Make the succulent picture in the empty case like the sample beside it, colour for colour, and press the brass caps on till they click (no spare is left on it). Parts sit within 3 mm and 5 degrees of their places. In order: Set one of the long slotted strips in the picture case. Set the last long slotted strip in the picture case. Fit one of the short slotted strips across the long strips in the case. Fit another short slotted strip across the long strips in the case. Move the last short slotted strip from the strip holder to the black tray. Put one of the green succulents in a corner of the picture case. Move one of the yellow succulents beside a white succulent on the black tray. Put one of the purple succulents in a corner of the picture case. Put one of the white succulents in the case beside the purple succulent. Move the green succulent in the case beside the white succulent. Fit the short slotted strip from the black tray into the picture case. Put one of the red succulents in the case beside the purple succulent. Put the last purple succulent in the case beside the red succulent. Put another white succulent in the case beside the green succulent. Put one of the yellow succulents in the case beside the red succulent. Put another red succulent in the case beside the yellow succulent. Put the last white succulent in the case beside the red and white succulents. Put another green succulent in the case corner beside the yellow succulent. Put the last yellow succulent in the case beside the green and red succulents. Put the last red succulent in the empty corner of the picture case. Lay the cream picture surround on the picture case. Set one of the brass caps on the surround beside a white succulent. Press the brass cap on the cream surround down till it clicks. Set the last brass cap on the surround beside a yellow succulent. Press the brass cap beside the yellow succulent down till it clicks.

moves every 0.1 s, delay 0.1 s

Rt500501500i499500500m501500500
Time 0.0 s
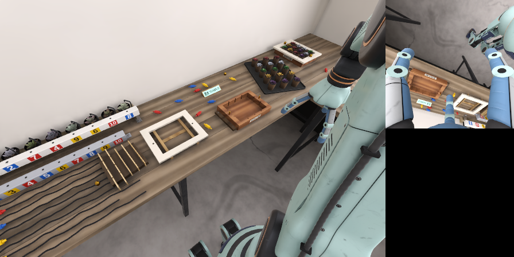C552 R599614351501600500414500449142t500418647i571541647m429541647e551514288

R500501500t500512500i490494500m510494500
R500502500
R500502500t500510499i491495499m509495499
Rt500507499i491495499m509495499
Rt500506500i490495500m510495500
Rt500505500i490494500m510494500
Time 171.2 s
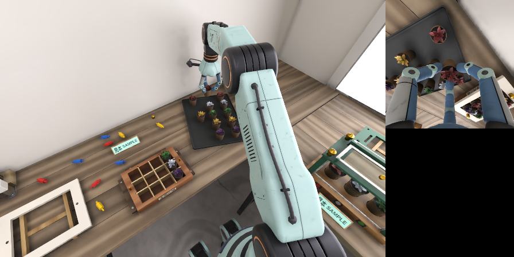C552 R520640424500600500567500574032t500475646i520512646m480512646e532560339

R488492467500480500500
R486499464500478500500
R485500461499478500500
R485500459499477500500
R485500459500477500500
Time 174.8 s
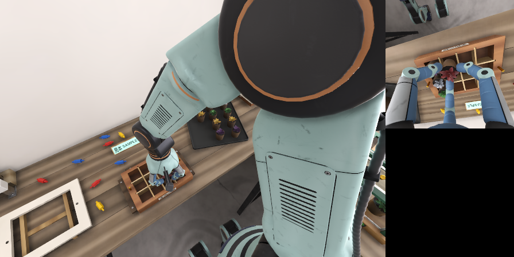C552 R479648317500600500402500520032t500475646i520512646m480512646e523516284

R500517500
R500512500
R500506500
hold
hold
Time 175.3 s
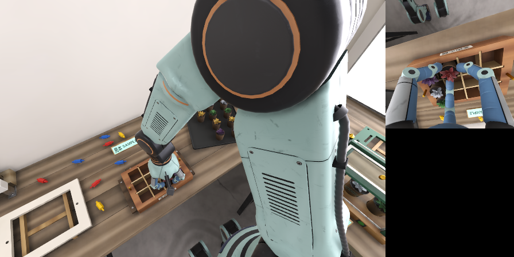C552 R479655317500600500402500520032t500475646i520512646m480512646e518519288

R500501500t500507498i493494497m507496498
Rt500502499i498498499m502499499
Rt500499500i501501500m499500500
R500500500t500497500i503502500m497501500
Rt500497500m497501500
R500498500m498501500
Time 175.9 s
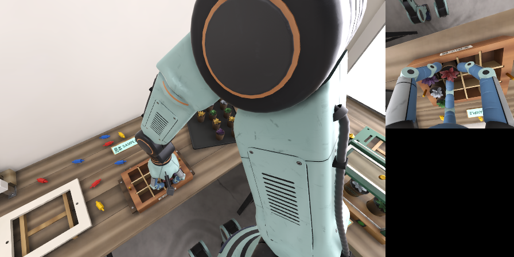C552 R479655317500600500402500520037t500472646i522513646m478513646e518519288

R500494500i502501500m498501500
R500490500i502501500
R500485500m499501500
R502481501
R508482508500498500500
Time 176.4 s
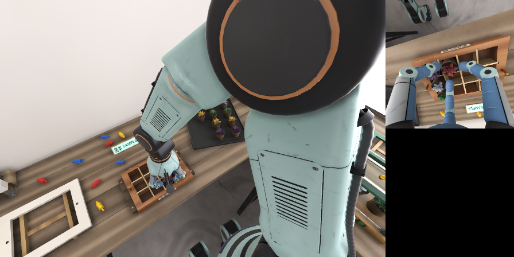C552 R479650317500600500402500520042t500471646i525515646m475514646e521517286

R517485517500496500500m499500500
R526492527500495500500
R533498534500493500500
R535501536500492500500
R536502537500492500500
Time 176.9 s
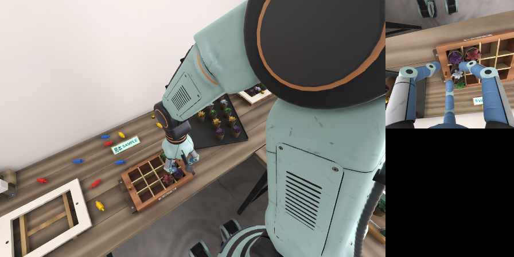C552 R492644329499600500401500510042t500471646i525515646m474514646e527515285

R536502536501492499500
R538502538501492499500
R537501538501493499500
R537502538501492500500
R536502537501492500500
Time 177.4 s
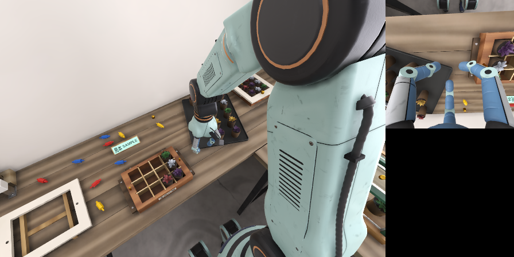C552 R512645350499600500400499496042t500471646i525515646m474514646e531517293

R536501536501492499500
R533501534500492499500
R528502529500493499500
R520503522
R513504513501498499500
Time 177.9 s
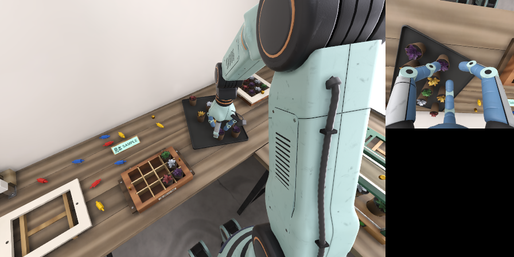C552 R529646367500600499402500482042t500471646i525515646m474514646e535522304

R506503506
hold
hold
hold
hold
R500504500t500498500i502501500m498501500
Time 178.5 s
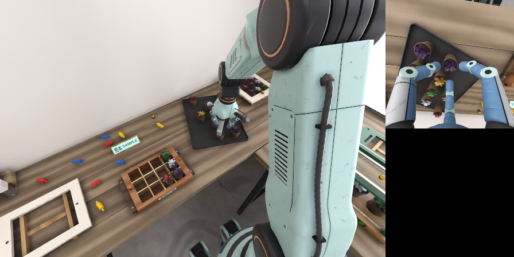C552 R532647369500600500402500481042t500471646i525515646m474514646e536523306

R500509500
R499515500t500498500
R499518500
R500516500
R500511500
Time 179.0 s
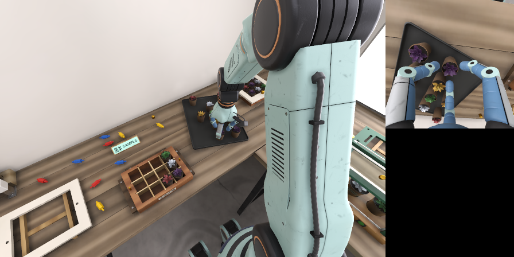C552 R532653369500600500402500481047t500469646i527516646m473515646e535526310

R500505500
hold
R500500500
hold
Rt500504500i496498500m504498500
hold
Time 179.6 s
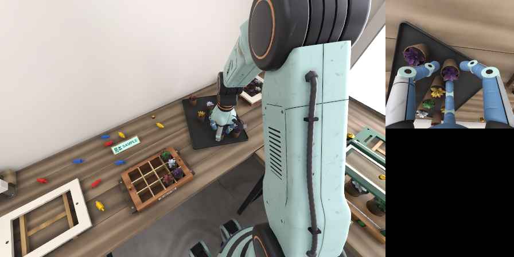C552 R532656369500600500402500481047t500469646i527516646m473515646e535527312

Rt500504500i496498500m504498500
Rt500504500i496497500m504498500
Rt500504500i496497500m504498500
Rt500504500i496497500m504498500
Rt500501499i498499499m502499499
Rt500504498i494496497m506497497
